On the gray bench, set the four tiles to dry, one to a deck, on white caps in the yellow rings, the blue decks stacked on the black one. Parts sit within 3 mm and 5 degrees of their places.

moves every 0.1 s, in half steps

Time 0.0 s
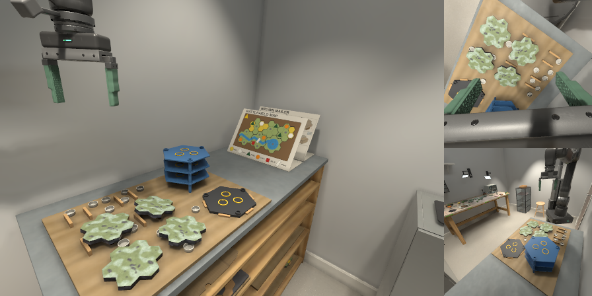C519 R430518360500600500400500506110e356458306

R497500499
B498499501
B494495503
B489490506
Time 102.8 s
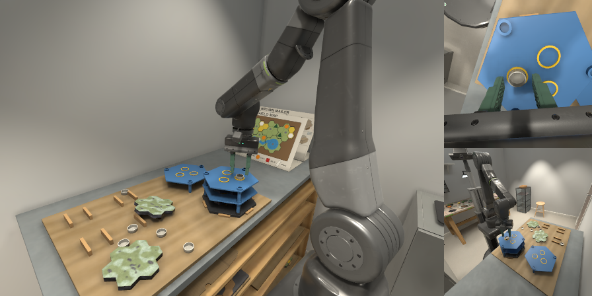C519 R519579417500600500402500519041e548462352

R460470432
R448496415
R448520409
R445532408
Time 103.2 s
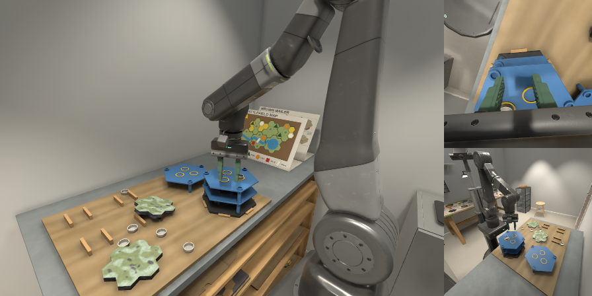C519 R508580399501600501402500518041e549460343

R445534408
R446536410
R446536410
R448538409
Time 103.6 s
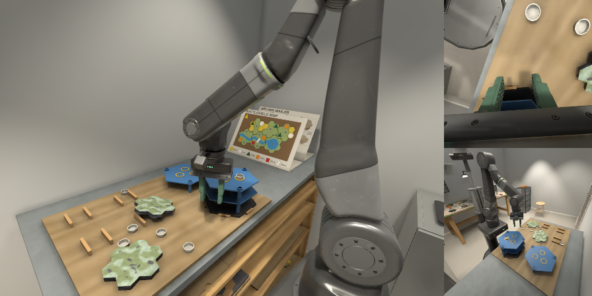C519 R496587379501600501402500518041e544461339

R449538411
R448546415
R454554424
R470552447
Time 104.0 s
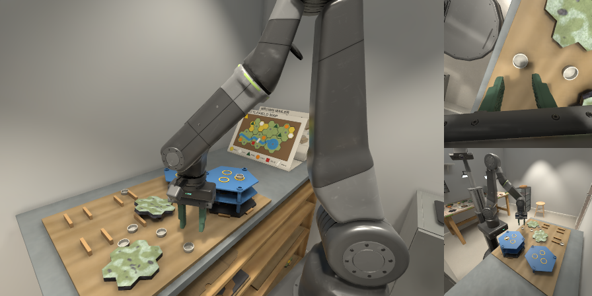C519 R485598362501600501402501518041e533463336

R486544476
R497526493
hold
R502500499
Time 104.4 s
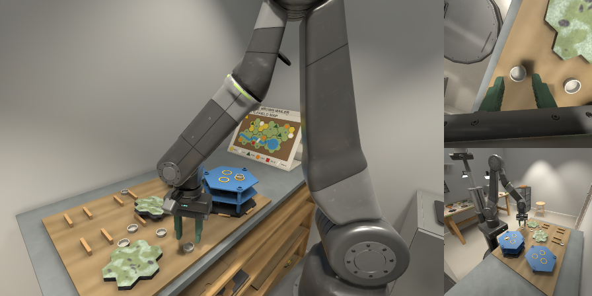C519 R484602360500600500402500518041e527466335

hold
R500504500
R500518500
R500532500
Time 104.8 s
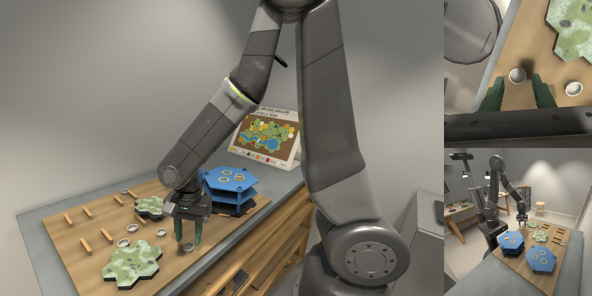C519 R484605360500600500402500518041e525466336

R503534501
R503526501
R503514501
R502504499
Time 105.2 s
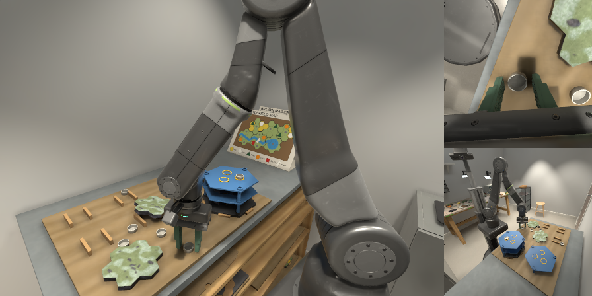C519 R484610360500600500402500518041e519469337

hold
R502498499500500500484
hold
hold
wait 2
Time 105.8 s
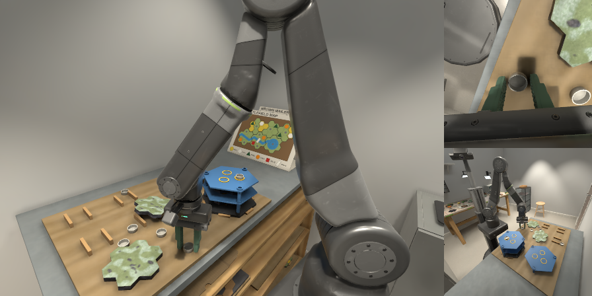C519 R484610360500600500402500518035e519469337

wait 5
R503500501
hold
hold
hold
R503478501
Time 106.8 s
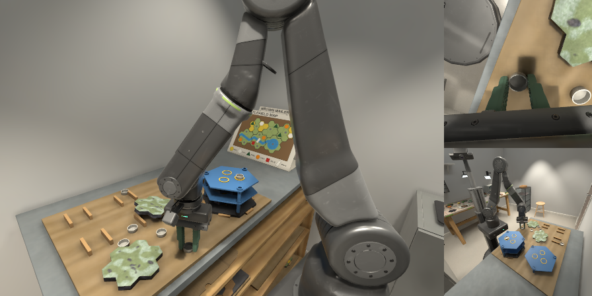C519 R484610360500600500402500518028e519469337

R503454503
R508426514
R512408530
R520410554
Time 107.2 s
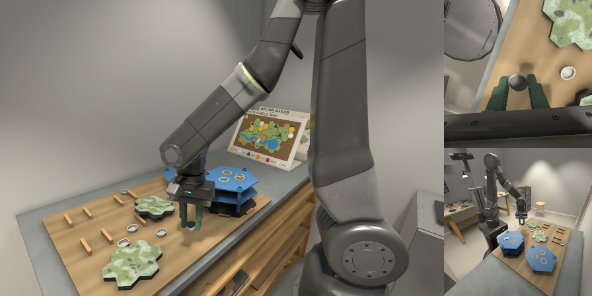C519 R485595364500600500402500518028e534463336

R528426575
R532448590
R536464600
R538476603
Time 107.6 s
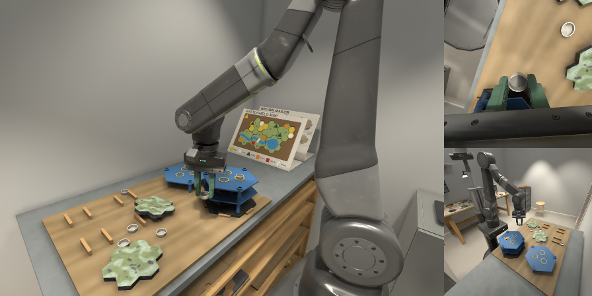C519 R493582385500600499402500519028e544461339

R538480605
R537482606
R537482606
R538482605
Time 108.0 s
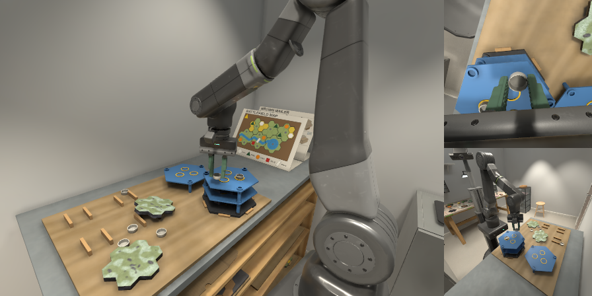C519 R500578405500600499402500519028e544462347

R538486605
R535502598
R530520585
R518532551
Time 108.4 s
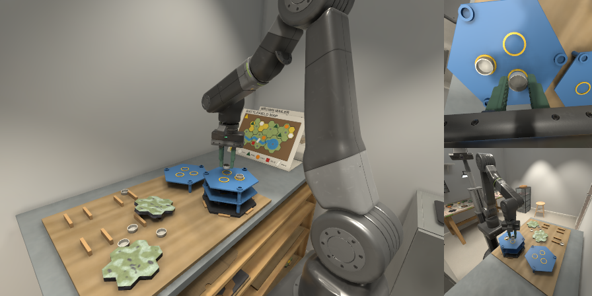C519 R509579427500600499402500519028e541466359

R507534517
R502520499
hold
hold
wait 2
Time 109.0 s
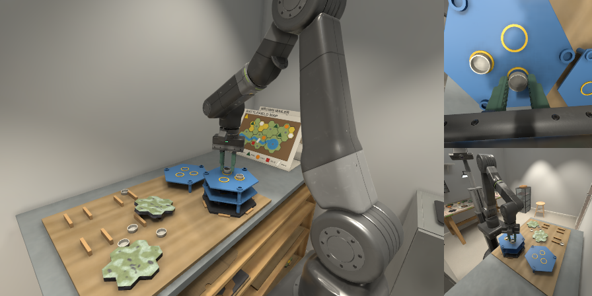C519 R509583428500600500402500518028e539467362

R500498496
hold
hold
hold
R499502498
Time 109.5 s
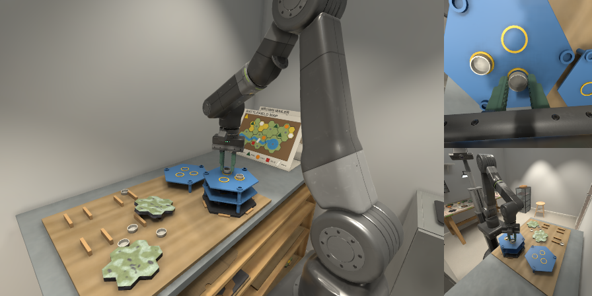C519 R509583428500600500402500519028e540467362

R499504498
R502506499
R502508499501500502512
hold
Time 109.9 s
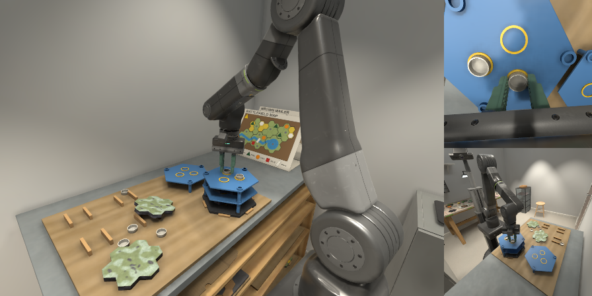C519 R509585428500600500402500518028e539467363

hold
hold
hold
hold
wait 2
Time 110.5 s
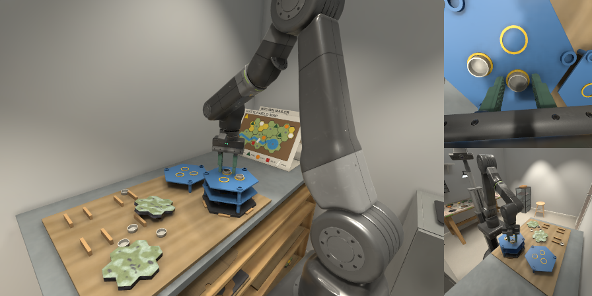C519 R509585428500600500402500519040e539467363

R497478499
R486460497500498500500
R450464494500492500500
R413482494500484500500
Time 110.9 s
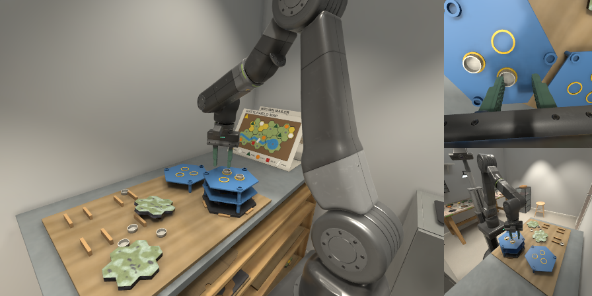C519 R504579428500600500401500516040e539467360

R392500494500476500500
R389510493500470500500
R390516495500466500500
R390518495500466500500
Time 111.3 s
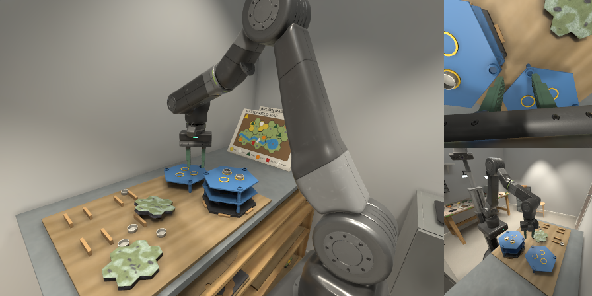C519 R477581427501600500400501491040e526472364

R390518495501468502500
R391516492501468502500
R391516492501466502500
R392518494498466501500
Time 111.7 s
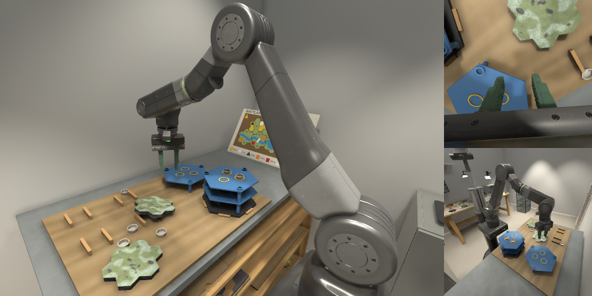C519 R453585426500600500406500467040e511481367

R393518496498468501500
R392516494501468502500
R392518494501466502500
R394524495501468502500
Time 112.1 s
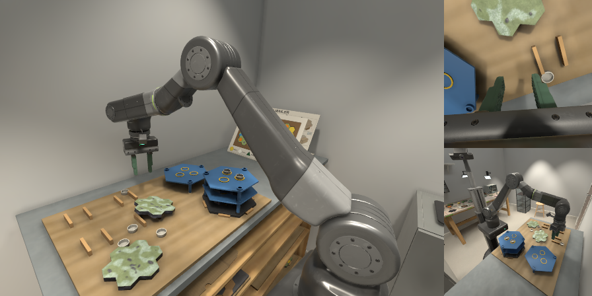C519 R428589425501600500417500444040e496495369

R402540497501472502500
R413552494501478502500
R446554496500486500500
R478546498
